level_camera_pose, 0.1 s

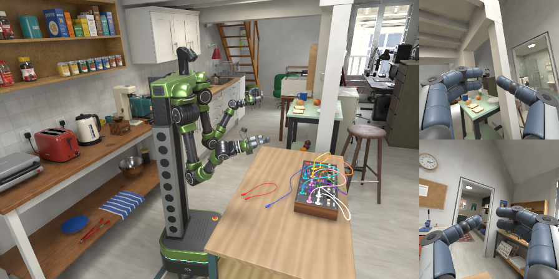R 224 432 998, 59 -50 -63, -79 -22 -57, 22, tips 0 -20 130, 12 19 130, -12 19 131. L 371 425 1929, 77 -51 39, 56 22 -80, 21, tips 0 20 130, 12 -18 131, -12 -18 131. Base. Camera 877, -2 39 92, 100 5 0
R556608499559450437421478443022t500500500i500500500m500500500 L593606732577449539556522420021t500500500i500500500m500500500 B500500500

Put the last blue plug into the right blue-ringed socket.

R557608500559450437421478443022i500501500 L594607732577449539556522420021m500499500 B491479470
